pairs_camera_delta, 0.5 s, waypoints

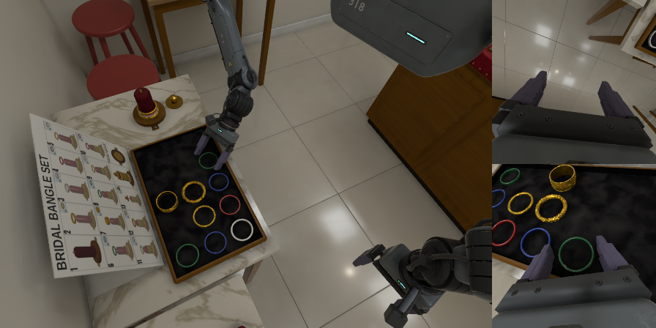R -125 -17 923, -50 82 27, -78 -57 27, 78. L 272 241 570, -10 48 87, -59 -73 34, 94. Base. Camera 829, 5 -49 -87

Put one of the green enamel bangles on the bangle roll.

R: position x=+0 y=+0 z=+1 rotation rx=+0.2 ry=+0.0 rz=+0.0 grip=-18 | L: position x=+0 y=-1 z=+0 | base forward=+0 left=+0 turn_left=+0.0
